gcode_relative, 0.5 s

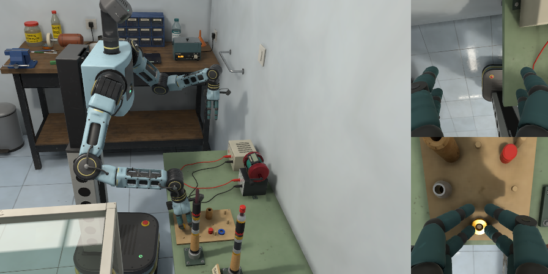R 370 -401 771, 21 3 -98, 11 -99 0, 13, tips 19 -14 131, 19 15 131, -19 15 131, -19 -14 131. L 497 254 930, 0 0 -100, 0 -100 0, 112, tips 19 66 131, 19 -66 131, -19 -66 131, -19 66 131. Base. Camera 356 -1455 1810, 6 85 -52, 100 -4 5

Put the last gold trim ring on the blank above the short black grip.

T1 G91 G1 X0.0 Y0.0 Z0.0 A0.0 B0.0 C0.0 S0.0
T1 M100 (thumb) 0.0 5.9 0.1
T1 M100 (index) 0.0 -7.0 0.1
T1 M100 (middle) 0.0 -0.9 0.4
T1 M100 (ring) 0.0 -2.7 0.2
